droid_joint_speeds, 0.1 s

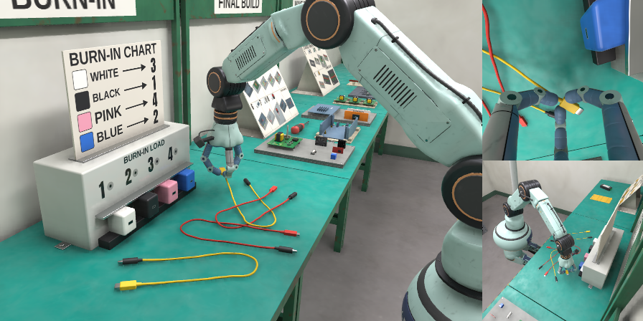R joints 44 37 79 8 54 24, 409 -411 824, 1 -3 -100, 32 -95 4, 15, tips 0 -16 131, 14 5 134, -14 4 134. Torso joints 155. Base. Camera 351 603 1254, 1 -93 -36, -100 -2 3

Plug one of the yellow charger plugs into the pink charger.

[-0.11, -0.21, 0.09, -0.03, 0.20, -0.35, 1.00, 0.000, 0.000, 0.000, 0.000, 0.000, 0.000, 0.000, 0.000, 0.000, 0.000, 0.000, 0.000, 0.00]
